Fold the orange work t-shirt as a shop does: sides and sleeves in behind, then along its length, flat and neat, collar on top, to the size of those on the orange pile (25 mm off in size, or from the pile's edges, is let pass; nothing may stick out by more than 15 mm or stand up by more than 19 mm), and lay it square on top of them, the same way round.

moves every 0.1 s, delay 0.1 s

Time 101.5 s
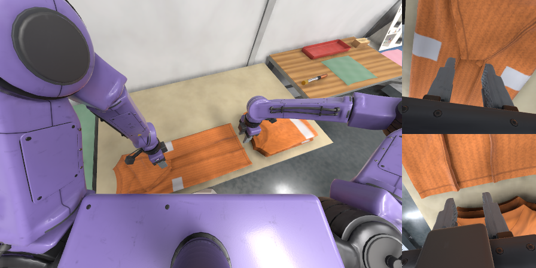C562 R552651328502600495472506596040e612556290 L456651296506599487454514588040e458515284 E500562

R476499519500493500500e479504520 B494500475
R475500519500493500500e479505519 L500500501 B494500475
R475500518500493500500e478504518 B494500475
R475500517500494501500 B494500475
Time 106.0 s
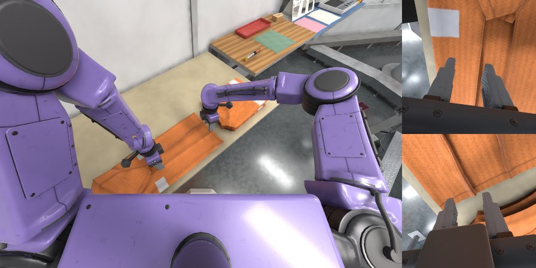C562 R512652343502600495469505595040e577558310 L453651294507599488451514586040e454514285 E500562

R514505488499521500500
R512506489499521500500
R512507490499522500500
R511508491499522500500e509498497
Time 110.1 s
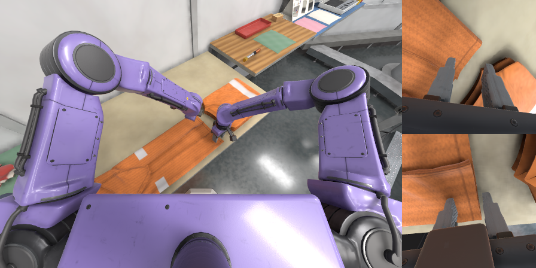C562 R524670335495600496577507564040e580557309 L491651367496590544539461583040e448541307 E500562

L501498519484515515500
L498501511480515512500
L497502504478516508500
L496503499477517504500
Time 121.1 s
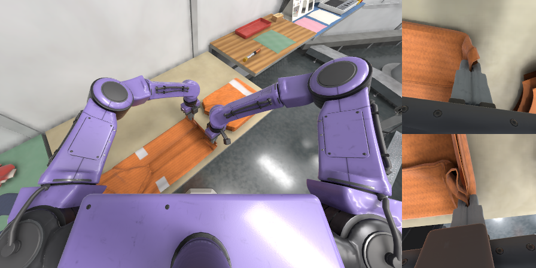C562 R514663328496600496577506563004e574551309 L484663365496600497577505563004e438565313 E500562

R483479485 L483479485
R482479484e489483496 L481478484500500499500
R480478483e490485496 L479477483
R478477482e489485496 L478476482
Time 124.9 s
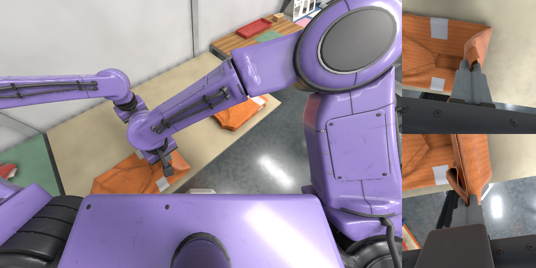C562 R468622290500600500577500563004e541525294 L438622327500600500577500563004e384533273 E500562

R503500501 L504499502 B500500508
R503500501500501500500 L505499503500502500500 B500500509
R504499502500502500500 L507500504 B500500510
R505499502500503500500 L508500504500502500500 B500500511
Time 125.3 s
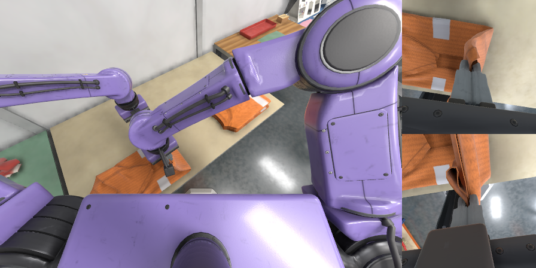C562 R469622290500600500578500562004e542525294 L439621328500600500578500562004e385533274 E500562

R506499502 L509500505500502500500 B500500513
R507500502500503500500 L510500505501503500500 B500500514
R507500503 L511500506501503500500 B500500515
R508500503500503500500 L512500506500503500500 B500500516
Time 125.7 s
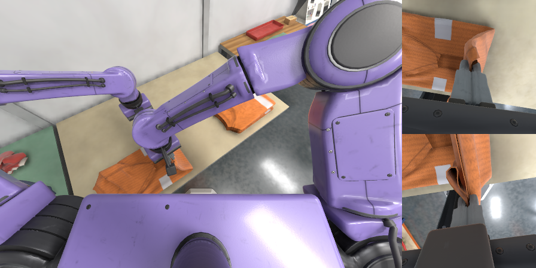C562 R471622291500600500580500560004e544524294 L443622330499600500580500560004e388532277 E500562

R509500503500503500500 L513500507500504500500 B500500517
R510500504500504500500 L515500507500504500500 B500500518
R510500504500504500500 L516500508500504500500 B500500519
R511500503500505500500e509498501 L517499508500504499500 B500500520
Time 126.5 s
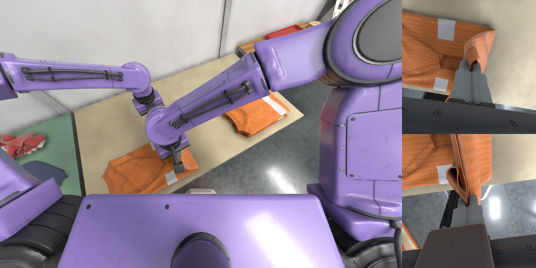C562 R478622293500600500586500551004e550522293 L453622335499600500586500551004e396531285 E500562

R514499504500505500500 L522499508500505500500 B500500523
R514500504500505500500 L522500508500506500500 B500500523
R515500503500506500500 L523500508500506500500 B500500524
R515500503500506500500 L524500508500506499500 B500500525
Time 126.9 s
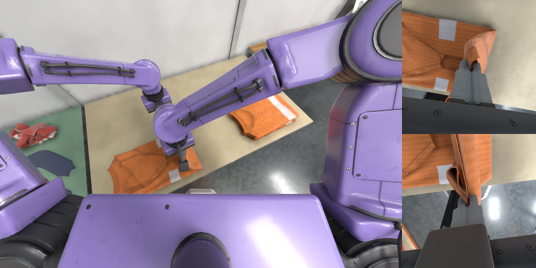C562 R483621295500600500589500546004e553520293 L461621338499600500589501546004e402530290 E500562

R515500503500506500500 L524500507500506499500e515504513 B500500525
R515500503500506500500 L524499507501506499500e516504513 B500500525
R515500502500506499500 L525500507501506500500e517504513 B500500525
R516500502500506499500 L526500507501506500500 B500500525
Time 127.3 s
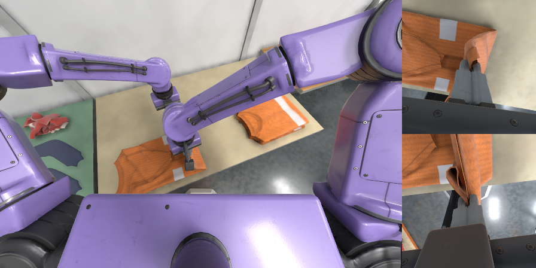C562 R488621296500600500592500539004e557518292 L469621340500600500592500539004e408531295 E500562

R517500502500506500500 L527500506500506500500 B500500525
R517500502500506500500 L527499505500506500500 B500500525
R517500501500507500500 L526500505500506500500 B500500525
R516500501500507500500e513497497 L526500505500506500500 B500500525
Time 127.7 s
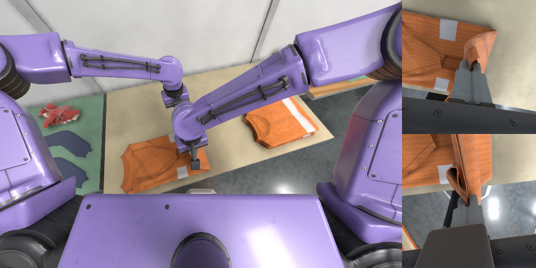C562 R494622296500600500595500532004e561517290 L478621342499600500595500533004e415532299 E500562

R516499500500506500500e514498497 L526500504500506499500 B500500525
R516499501500506500500 L526500503500506499500 B500500524
R516500500500506499500 L527499503501506499500 B500500524
R516500500500506499500 L526500502500506500500 B500500523
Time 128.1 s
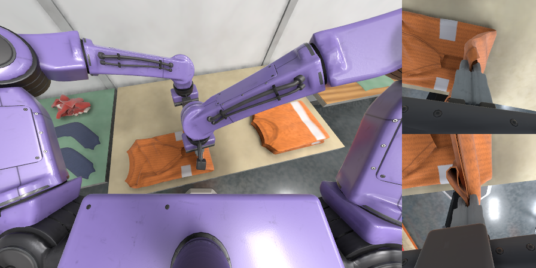C562 R499621297500600500597500525004e566516289 L487622343500600500597500526004e422534302 E500562

R515500499500506500500 L526499502500506500500 B500500523
R515500499500506500500 L525500502500506500500 B500500522
R515500499500506500500 L525500501500506500500 B500500521
R515500499500506500500 L524500501501506500500 B500500520
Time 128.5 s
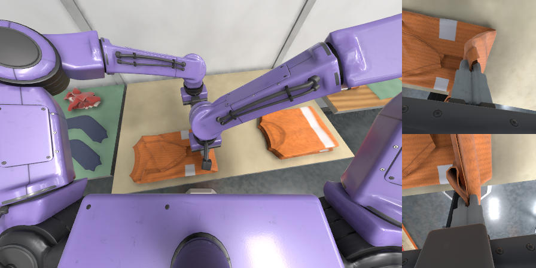C562 R504621296500600500598500518004e569514286 L495622344500600500598500519004e429535304 E500562

R514500499500505500500 L523499500501506500500 B500500520
R514500498500505500500 L522500500501505500500 B500500519
R513500498500505499500e512499496 L521500499500505500500 B500500518
R513500498500505499500e511499496 L521500499500505499500 B500500517
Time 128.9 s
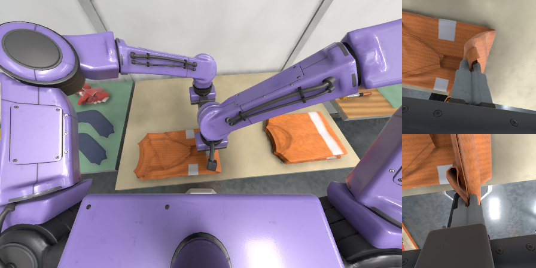C562 R509622296500600500599500512004e573513284 L503621344499600500599500512004e435536305 E500562

R512499499500505500500 L520500499500504499500 B500500516
R511500498500504500500 L519500499500504500500 B500500515
R510500498500504500500 L518500498500504500500e513507503 B500500514
R510500497499504500500 L517500499500504500500 B500500512
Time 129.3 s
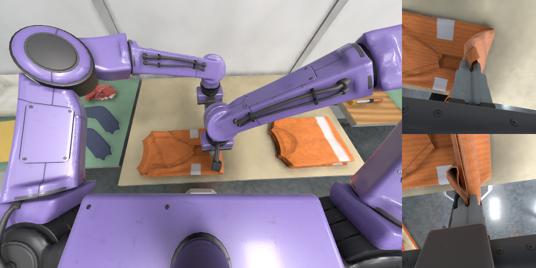C562 R513621295500600500600500507004e576513283 L509621344500600500600500507004e440538306 E500562

R509500498499504500500 L515500499500504500500 B500500511
R508500498500503500500 L514500499500503500500 B500500510
R507500498500503500500 L513500498500503500500 B500500509
R507500498 L511499498 B500500508
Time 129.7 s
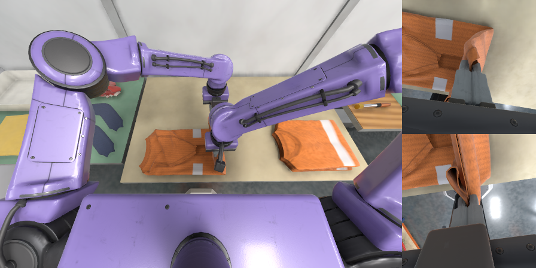C562 R515621295500600500600500503004e578512281 L514621343500600500600500503004e444540306 E500562

R506500498500502500500 L510499498501502500500 B500500506
R505499499500502500500 L509500499501502500500 B500500505
R505499499500502500500 L508500499500502500500 B500500503
R504500499 L506500499 B500500502
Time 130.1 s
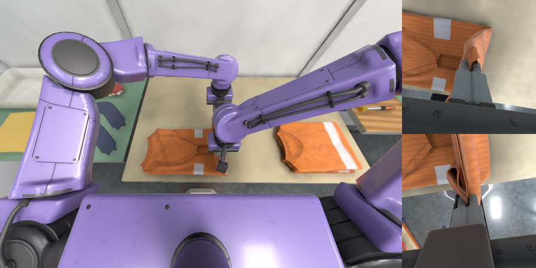C562 R517621294500600500600500501004e580512280 L517621343500600500600500501004e447540306 E500562

R503500499500501500500 L505500499500501500500
R502500499500501499500
L502499500500501500500
R501500499500501500500 L502499500
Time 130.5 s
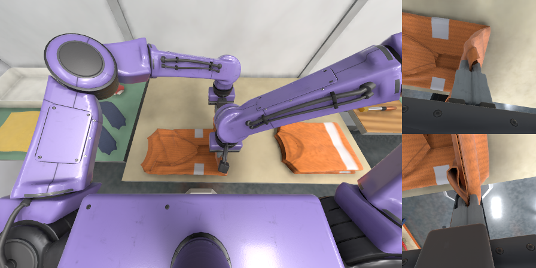C562 R518621294500600500600500499004e580511279 L519621343500600500600500500004e448541306 E500562

hold
hold
hold
hold
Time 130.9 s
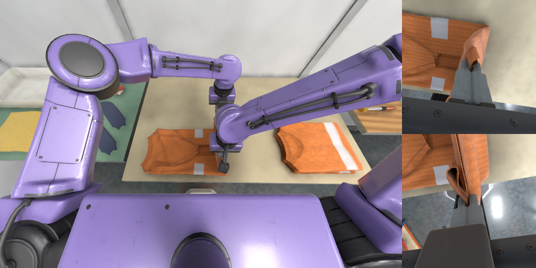C562 R518621294500600500600500499004e580511279 L519621343500600500600500499004e448541306 E500562

hold
R494500500 L494500500
R488500500 L488500500
R482500500 L482500500
R478500500 L478500500
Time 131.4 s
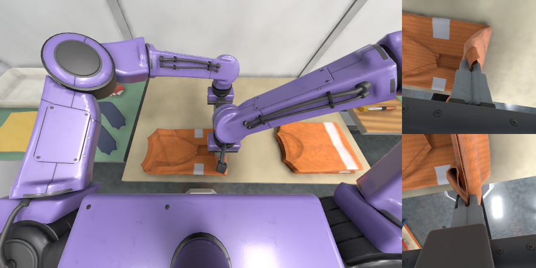C562 R515621294500600500600500499004e577511280 L516621343500600500600500499004e445540306 E500562

R475501500 L476501500
R474503500 L474503500
R472505500e474504511 L473505500
R471507500e473506512 L471507500
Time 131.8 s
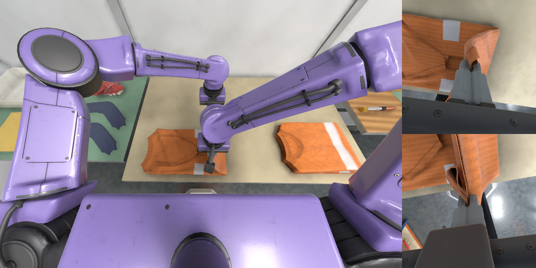C562 R507622294500600500600500499004e568511283 L508622343500600500600500499004e438538306 E500562

R470509500 L470509501
R469511500 L469511500
R469513500 L468513500
R469514499 L469514500e474506499
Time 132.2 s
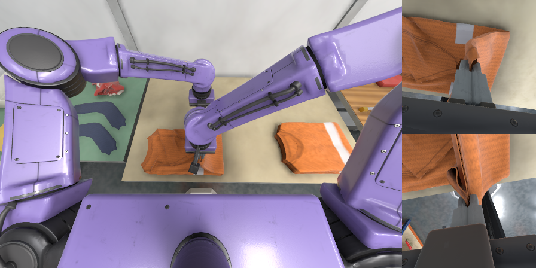C562 R497626294500600500600500499004e558514286 L498626343500600500600500499004e430538305 E500562

R469516500 L469515500
R469517500 L469517500
R470518500e469515508 L470518500
R471518500e470516507 L471519500500501500500
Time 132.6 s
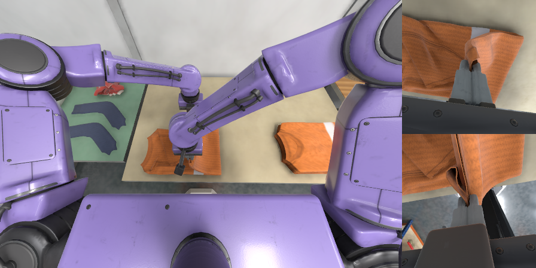C562 R486631294500600500600500499004e546518289 L487631343500600500600500499004e422540305 E500562

R473518500e472517506 L473519500
R474519500e473517505 L474519501
R476518500e478520508 L476518500
R478517500e484522511 L478517501
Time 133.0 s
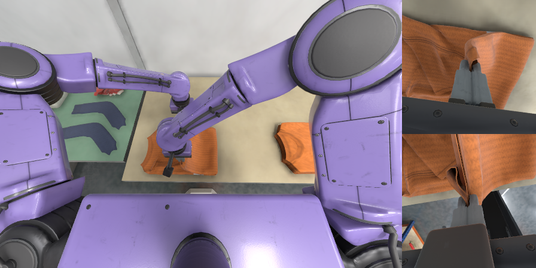C562 R478638295500600500600500499004e537524291 L478638343500600500600500498004e415543304 E500562

R481515500e489524514 L481515500
R484513500e493522513 L484513500
R490508500e496515509 L489509500
R495504500e498508505
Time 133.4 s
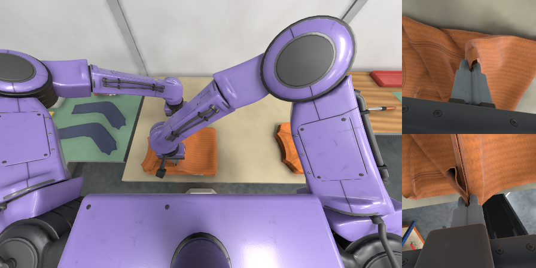C562 R472642295500600500600500499004e534531295 L473642343500600500600500498004e412545304 E500562

Re499503502
R500500499500501500500
hold
hold
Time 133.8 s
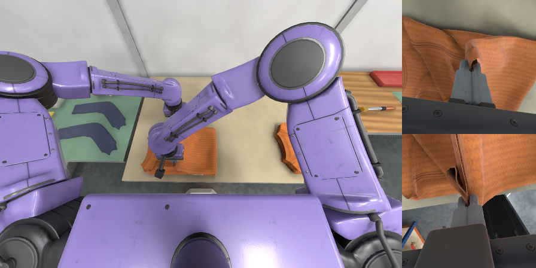C562 R471643295500600500600500498004e534532296 L472643343500600500600500498004e411546304 E500562

hold
L501499500
B500500502
R501500500 L502499500 B500500504
R502500500 L503500500 B501500506
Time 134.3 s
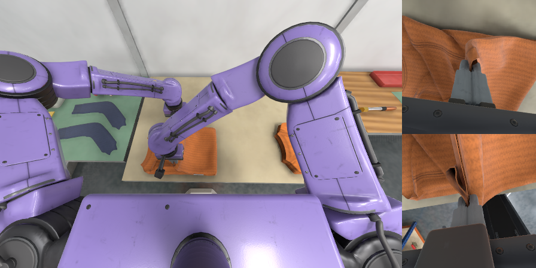C562 R471643295500600500600500498004e534532296 L472643343500600500600500498004e411546304 E500562

R502500500500501500500 L504500500500501500500 B501500508
R503500500 L505500500 B501500510
R504500500500502500500 L507500500500502500500 B501500512
R506500499500502500500 L509500499500502500500 B502500513
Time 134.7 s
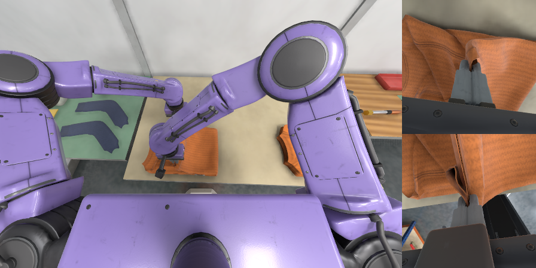C562 R472643295500600500600500497004e535531296 L474643343500600500600500497004e413546304 E500562

R507500500500503500500 L511500500500503500500 B502500515
R508500500500503500500 L513500500500503500500 B502500517
R509500501500504500500 L515500500500504500500 B502500518
R510500500500504500500 L517500500500504500500 B502500519
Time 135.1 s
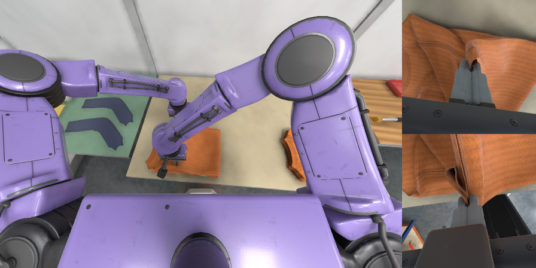C562 R475643295500600500600500493004e536530295 L478643343500600500600500494004e416546306 E500562

R511500500500504499500 L518500500500504500500 B502500520
R512499500500504499500 L520500500500505500500 B502500522
R513499500500505500500 L521499500501505499500 B503500522
R513500500500505500500e510496501 L522499499500505499500 B503500523
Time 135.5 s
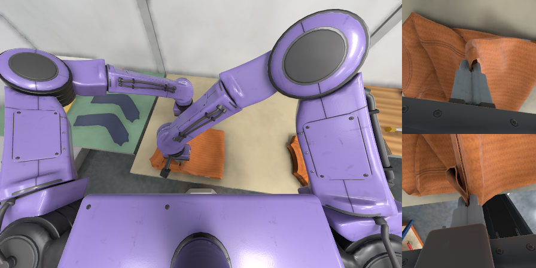C562 R479643295500600500599500488004e537528295 L484643343500600500599500488004e421547307 E500562

R514500501500506500500e510496500 L523500499500505500500 B503500524
R515500500500506500500 L524500498500506500500 B503500524
R515500500500506500500 L525500498500506500500 B503500524
R516500499500506500500 L526499498501506500500 B503500525
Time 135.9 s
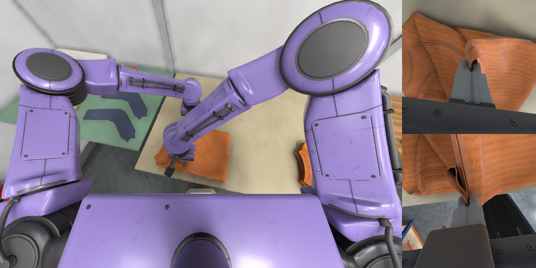C562 R484642295500600500598500482004e541526294 L492642343500600500598500482004e427548309 E500562

R515500499500506500500 L526500497500506500500 B503500525
R515500499500506500500 L526500497500506500500e518506504 B503500524
R516500499499506499500 L526500496500506500500e518508504 B502500524
R516500499499506500500 L526500496501506500500 B502500523
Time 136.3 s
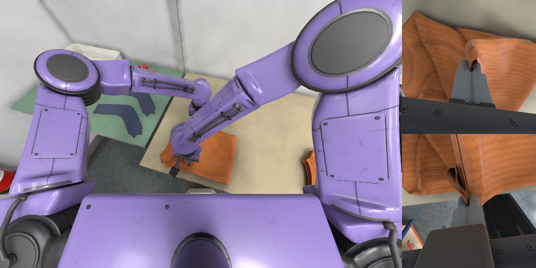C562 R489643295500600500597500475004e543523293 L501643342499600500597500475004e434550310 E500562

R516499498500506500500 L526500495501506499500 B503500523
R515499498500506500500 L525499495500506499500 B503500522
R515500498500506500500 L524500495500506500500 B502500521
R514500498500505500500 L523500495500506500500 B502500519
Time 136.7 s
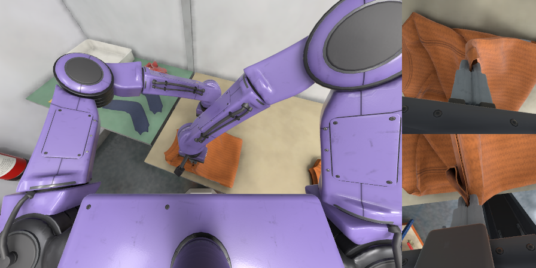C562 R494642294500600500595500468004e545521291 L509643340500600500595500468004e440551311 E500562

R514500497500505500500 L522500495500505500500 B502500519
R513500498500505499500e506496498 L521499495500505500500 B502500517
R512500498500505499500 L520500495500505500500 B502500516
R511500498500505500500 L518500495500505500500 B502500514
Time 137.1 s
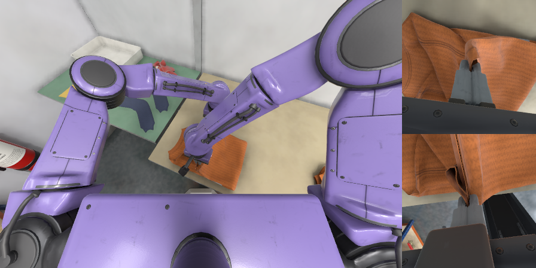C562 R498642294500600500593500462004e547519291 L517642338500600500593500462004e446553311 E500562

R510500498500504500500 L517500495500504499500 B502500512
R509500498500504500500 L516499495500503499500 B501500510
R508500498500503500500 L514499496501503500500 B501500509
R507500498500503500500 L512500497501503500500 B501500507
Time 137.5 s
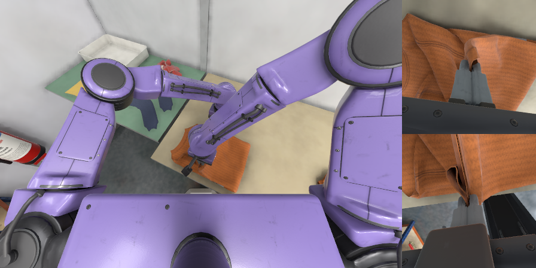C562 R501642293500600500591500458004e548518289 L522642337500600500591500458004e450554310 E500562

R506500499 L509500497 B501500505
R505500500500502500500 L508500498500502500500
R504500499500502500500 L506500498
R503499499 L505500499
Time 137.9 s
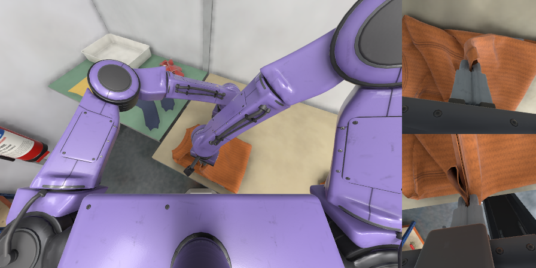C562 R503643293500600500590500456004e549517288 L525642336500600500590500456004e453554310 E500562

R503499499 L504500499500501500500
hold
hold
hold
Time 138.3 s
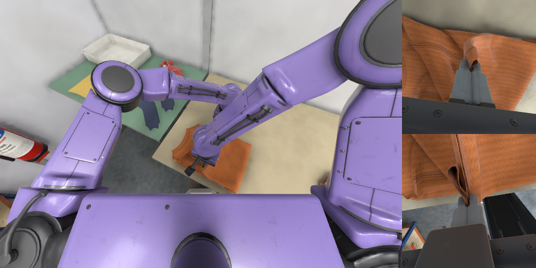C562 R504642292500600500589500455004e549516288 L526642336500600500589500455004e453554310 E500562

hold
R496504502 L496503502
R491508504 L491507504500500499500
R487512506 L486512506499500498500
R484513508 L483514508
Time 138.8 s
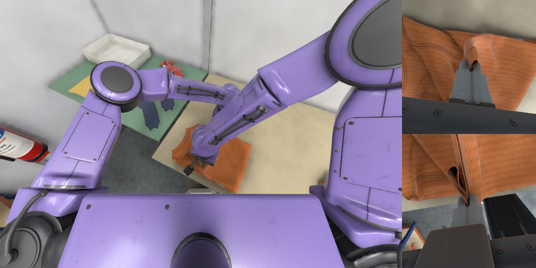C562 R502644294500600500589500455004e546518290 L524644337501600500589499455004e451555311 E500562

R482515508 L482515509499500498500
R481516509 L481516509499500498500
R480517509 L481517509499500498500
R480517509e484520510 L480517510499500498500
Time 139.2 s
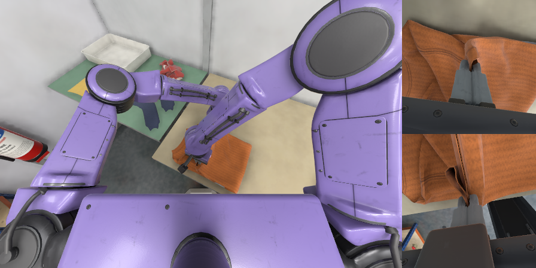C562 R496650297501600500589500455004e540524292 L518650340503600498589497455004e446558312 E500562

R479517510e489522513 L480517510499500497500
R479517510e493525516 L479517510499500497500
R480517510e496527517 L480517510499500497500
R481516509e498527516 L481516510499500497500
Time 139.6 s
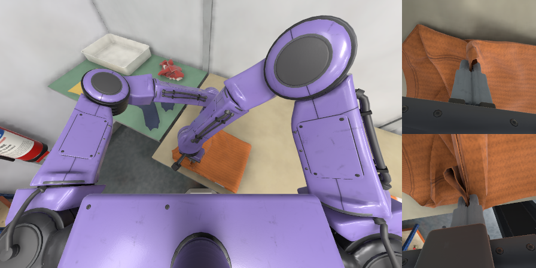C562 R489656300500600500589499455004e537532297 L511656343506600497589493455004e441562313 E500562

R482514508e500527515 L482515509
R483513508e501526514 L483513508498499498500
R484512507e501524512 L484512507498500498500
R486511507e500522510 L486511507499500497500
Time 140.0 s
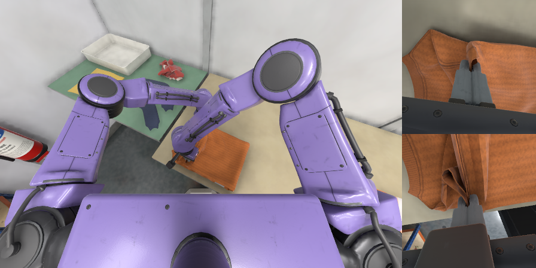C562 R483660303500600500589500455004e537541302 L505660346509599495589490455004e436566313 E500562

R488509506e500519508 L488510507499500497500
R489508505e500518507 L489508506
R491506504e499515505 L490506505
R492505504e501513505 L493505503499500499500
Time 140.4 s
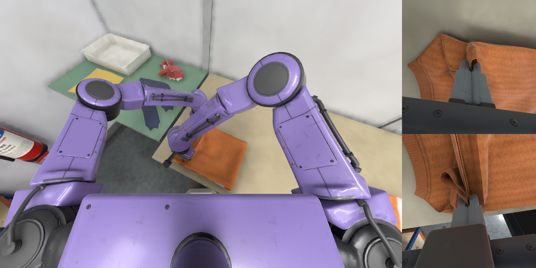C562 R479663305500600500589500455004e537547305 L501663348511599494589487456004e432568313 E500562

L495504502
L498502501500500499500
hold
R500500500
